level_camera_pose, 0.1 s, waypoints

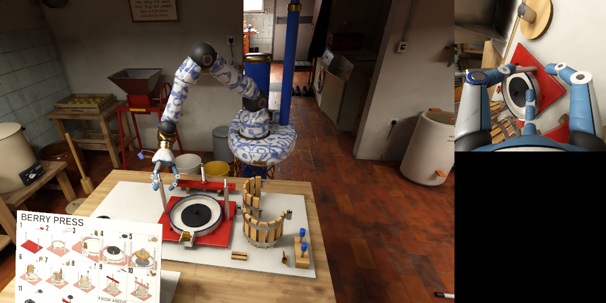R -279 623 779, -5 68 -73, 14 73 67, 56, tips 0 -36 147, 32 18 147, -31 18 147. Base. Camera 1545, -2 52 86, 100 3 0
R430656445495568427514573567056t500500500i500500500m500500500 B500500500

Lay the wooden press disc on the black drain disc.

R416655432487566426515575564057m499500500 B500500499
